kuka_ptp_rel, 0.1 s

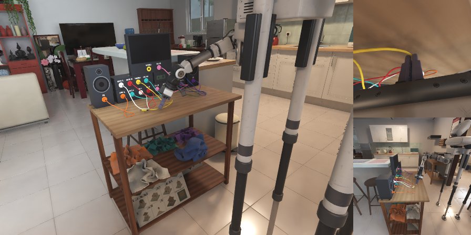R joints 48 97 -113 121 69 -40 28, 702 150 829, 29 40 -87, -81 59 -1, 3. Torso joints 656. Base. Camera -242 671 1209, 77 -51 -39, -57 -82 -5

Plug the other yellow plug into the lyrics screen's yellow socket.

PTP_REL {A1 2.23, A2 1.05, A3 -0.47, A4 1.66, A5 0.84, A6 0.14, A7 -0.69}
GRIP(3.7)
